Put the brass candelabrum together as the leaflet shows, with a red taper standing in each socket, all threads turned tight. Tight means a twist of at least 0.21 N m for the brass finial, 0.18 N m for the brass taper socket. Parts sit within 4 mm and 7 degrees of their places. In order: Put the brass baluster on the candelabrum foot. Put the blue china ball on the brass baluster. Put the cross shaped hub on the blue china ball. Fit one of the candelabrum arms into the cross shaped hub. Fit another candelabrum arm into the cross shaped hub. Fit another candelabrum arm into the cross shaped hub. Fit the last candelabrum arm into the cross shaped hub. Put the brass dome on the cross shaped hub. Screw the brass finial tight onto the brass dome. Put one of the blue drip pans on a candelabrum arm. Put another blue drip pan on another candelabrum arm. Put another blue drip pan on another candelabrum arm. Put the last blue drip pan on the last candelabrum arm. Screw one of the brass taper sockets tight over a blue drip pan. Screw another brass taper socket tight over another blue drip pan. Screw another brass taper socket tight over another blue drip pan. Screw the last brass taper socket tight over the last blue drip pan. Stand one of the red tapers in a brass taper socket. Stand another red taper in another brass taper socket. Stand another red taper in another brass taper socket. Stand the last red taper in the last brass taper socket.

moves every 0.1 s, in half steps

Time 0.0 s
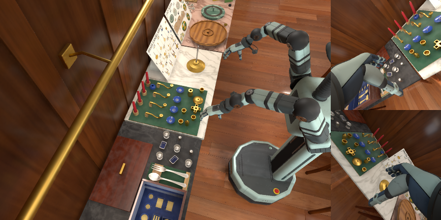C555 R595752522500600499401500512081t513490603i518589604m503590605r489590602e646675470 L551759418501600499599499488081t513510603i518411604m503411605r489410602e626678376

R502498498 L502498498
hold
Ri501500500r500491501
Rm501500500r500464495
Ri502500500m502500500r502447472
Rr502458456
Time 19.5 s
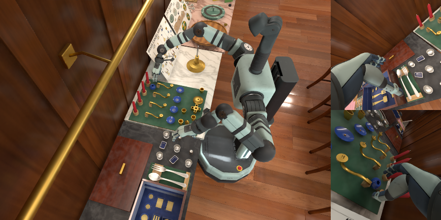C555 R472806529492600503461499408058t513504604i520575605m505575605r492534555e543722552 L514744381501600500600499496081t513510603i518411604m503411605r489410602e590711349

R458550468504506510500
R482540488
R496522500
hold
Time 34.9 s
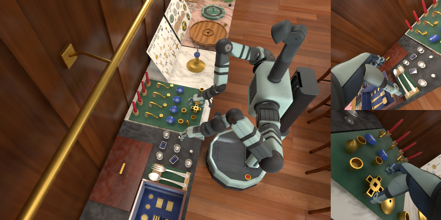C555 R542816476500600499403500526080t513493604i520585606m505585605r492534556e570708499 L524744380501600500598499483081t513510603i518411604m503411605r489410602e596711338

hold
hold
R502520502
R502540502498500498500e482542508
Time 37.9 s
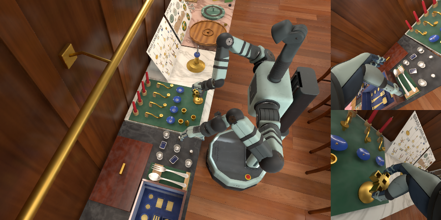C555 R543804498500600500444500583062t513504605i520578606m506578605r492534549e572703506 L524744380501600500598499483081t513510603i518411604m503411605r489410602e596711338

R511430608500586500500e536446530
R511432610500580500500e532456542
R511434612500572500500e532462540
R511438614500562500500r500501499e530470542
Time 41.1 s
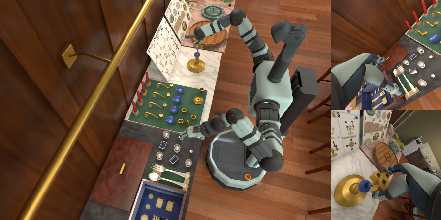C555 R548777586503600499525500597062t513504605i520578605m506578605r492536547e591691540 L524744380501600499598499483081t513510603i518411604m503411605r489410602e596711338

R504530500
R504536500
R502532500
R502524500
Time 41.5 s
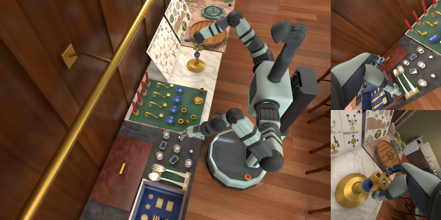C555 R548785586503600499525500597062t513504605i520578605m506578605r492536547e589694542 L524744380501600499598499483081t513510603i518411604m503411605r489410602e596711338

R502528500
R504534500
R504530500
R502522500
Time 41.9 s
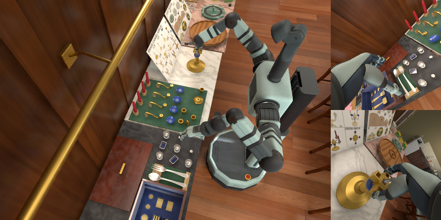C555 R548792586503600499525500597062t513504605i520578605m506578605r492536547e587698543 L524744380501600499598499483081t513510603i518411604m503411605r489410602e596711338

R502510498
hold
R502500500
R502500500
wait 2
Rt501511500i500495501m499493500
Rt500501500i500500501m500499500
Rt500499500i500501500m500501500
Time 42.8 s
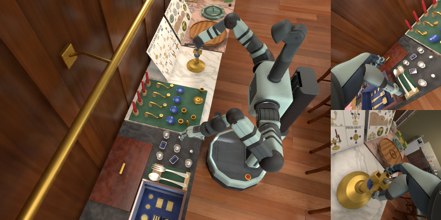C555 R548793586503600499525500597064t513503605i520580606m506579605r492536547e586699543 L524744380501600500598499483081t513510603i518411604m503411605r489410602e596711338

hold
Rt500499500i500501500m500501500
Ri500501500
Rt500495500i500504500m500505500
Rt500491500i500506499m500507500r500499504
Rm500505500
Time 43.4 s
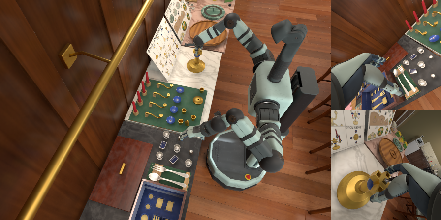C555 R548793585503600499525500597079t513495605i520585605m506586605r492535549e586699543 L524744380501600500598499483081t513510603i518411604m503411605r489410602e596711338

Ri500501500m500501500r500499504
R502488500r500499505
R502476502
R500466504r500500503
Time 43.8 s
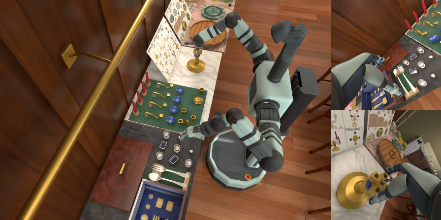C555 R548789586503600499525500597081t513493604i520586605m506586605r492534554e587697543 L524744380501600499598499483081t513510603i518411604m503411605r489410602e596711338

R496462506r500500502
R474468524
R448478548500502500500
R434494560
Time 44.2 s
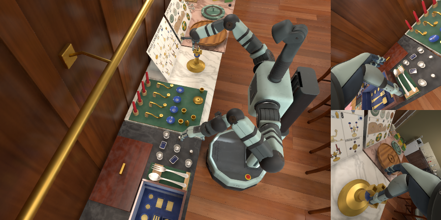C555 R539783593503600499526500597081t513493604i520585605m506586605r492534556e584699541 L524744380501600500598499483081t513510603i518411604m503411605r489410602e596711338

R432506563
R448512550
R468514532
R486508514
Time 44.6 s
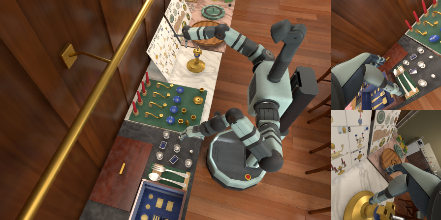C555 R529787602504600499526501597081t513493604i520585605m506586605r492534556e575714540 L523744380501600499598499483081t513510603i518411604m503411605r489410602e596711338

R498502504
hold
hold
hold
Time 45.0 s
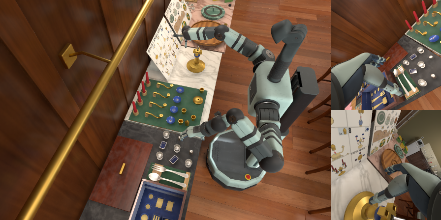C555 R528787602503600499526500597081t513493604i520585605m506586605r492534556e574716540 L524744380501600500598499483081t513510603i518411604m503411605r489410602e596711338

hold
hold
R504498502
hold
R504500500
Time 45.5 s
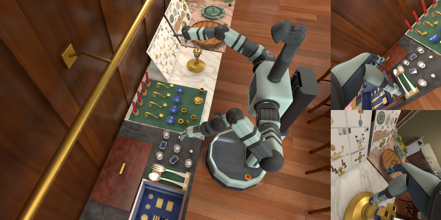C555 R529787602503600499526500597081t513493604i520585605m506586605r492534556e574716540 L524744380501600499598499483081t513510603i518411604m503411605r489410602e596711338

hold
hold
B501499500
B509495501
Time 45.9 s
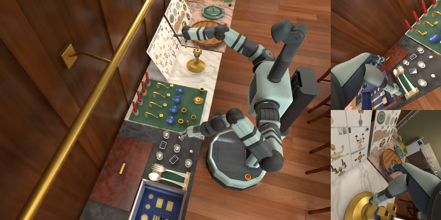C555 R529787602503600499526500597081t513493604i520585605m506586605r492534556e574716540 L524744380501600500598499483081t513510603i518411604m503411605r489410602e596711338

B521488503
B533482504
B540478505
B543476505
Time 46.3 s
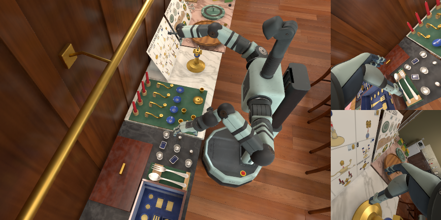C555 R516787610503600499525500597081t513493604i520585605m506586605r492534556e562717548 L513744388501600500599499484081t513510603i518411604m503411605r489410602e585711347

B541477505
B534481504
B522487503
B510495502
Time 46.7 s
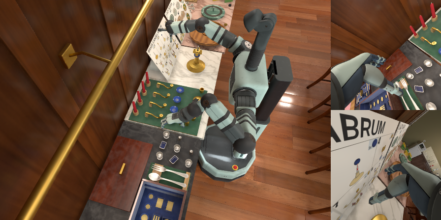C555 R500788620503600499524501597081t513493604i520585605m506586605r492534556e548715559 L500744398501600499599498485081t513510603i518411604m503411605r489410602e574712356

hold
hold
hold
hold
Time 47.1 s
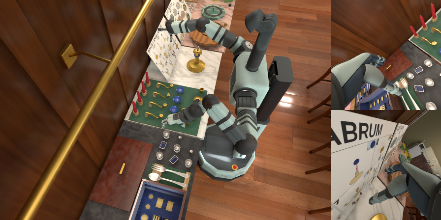C555 R500786619503600499523500597081t513493604i520585605m506586605r492534556e547715558 L501744396501600500599499485081t513510603i518411604m503411605r489410602e574712357

hold
hold
hold
hold
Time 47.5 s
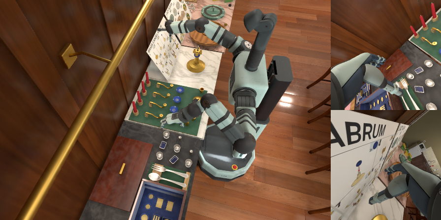C555 R500787619503600499523500597081t513493604i520585605m506586605r492534556e547716558 L500744397501600499599499485081t513510603i518411604m503411605r489410602e573711357

hold
R502500500
hold
hold
